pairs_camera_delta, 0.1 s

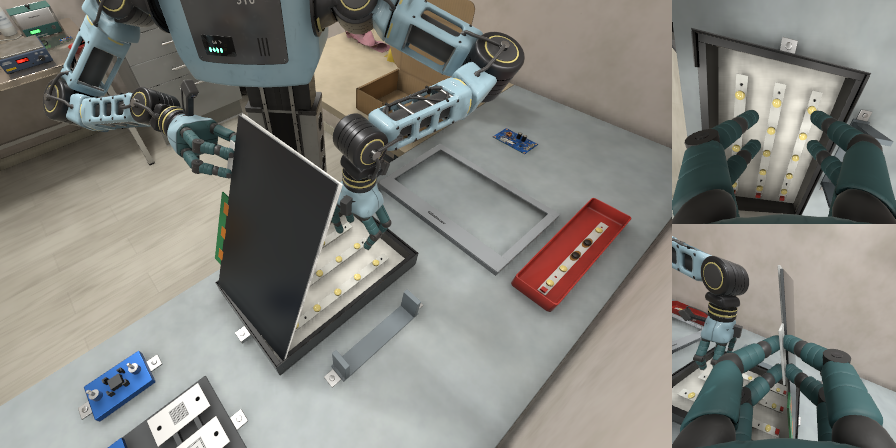R -176 -104 577, 76 52 -39, -60 34 -72, 0, tips 18 -7 130, 19 5 130, -19 7 130, -19 -5 130. L 47 13 715, 4 65 76, 79 45 -42, 53, tips 19 35 131, 19 -34 131, -19 -35 131, -19 35 131. Base. Camera 645, -3 -64 -76

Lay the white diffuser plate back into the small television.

R: position x=+14 y=-2 z=+14 rotation rx=-2.2 ry=-2.2 rz=+2.0 thumb thumb_x=+1 thumb_y=+20 thumb_z=-13 index index_x=+1 index_y=-18 index_z=-9 middle middle_x=+0 middle_y=-32 middle_z=-25 ring ring_x=+0 ring_y=+29 ring_z=-21 | L: position x=+34 y=-11 z=+5 rotation rx=+0.0 ry=-7.3 rz=-9.5 grip=+1 thumb thumb_x=+0 thumb_y=+0 thumb_z=+0 index index_x=+0 index_y=-1 index_z=+0 middle middle_x=+0 middle_y=+0 middle_z=+0 ring ring_x=+0 ring_y=+1 ring_z=+0
